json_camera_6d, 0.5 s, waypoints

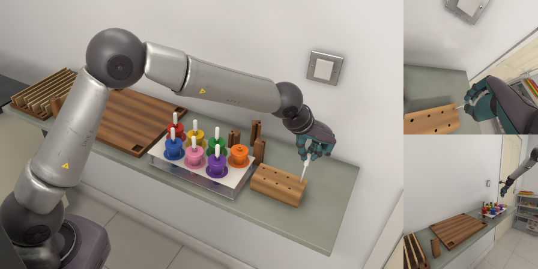R 273 53 912, 1 78 63, 93 -24 28, 5, tips 15 37 124, 24 56 126, 7 58 125, -10 40 63, -22 39 58. Base. Camera 762, -1 -78 -63
{"arm": {"position": [0.273, 0.053, 0.912], "rotation": [-0.366, -0.586, 0.723, 0.931, -0.236, 0.279], "gripper": 0.005, "thumb": [0.015, 0.037, 0.124], "index": [0.024, 0.056, 0.126], "middle": [0.007, 0.058, 0.125], "ring": [-0.010, 0.040, 0.063], "little": [-0.022, 0.039, 0.058]}, "base": [0.000, 0.000, 0.000]}

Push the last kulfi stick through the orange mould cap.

{"arm": {"position": [0.224, -0.015, 0.885], "rotation": [-0.408, -0.572, 0.711, 0.913, -0.270, 0.307], "gripper": 0.000, "thumb": [0.015, 0.040, 0.123], "index": [0.024, 0.054, 0.125], "middle": [0.007, 0.057, 0.125], "ring": [-0.010, 0.041, 0.063], "little": [-0.021, 0.039, 0.057]}, "base": [0.000, 0.000, 0.000]}
